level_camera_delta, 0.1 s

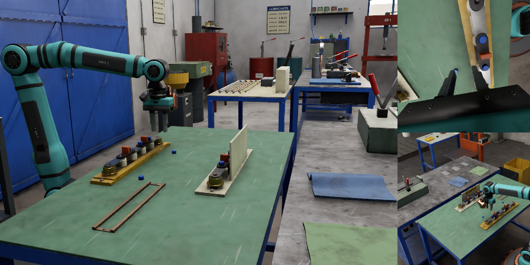R -159 319 1385, 0 100 0, -95 0 31, 38. Base. Camera 429, 0 24 97, 100 2 0

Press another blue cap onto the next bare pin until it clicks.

R540535518500500499500 B500500500
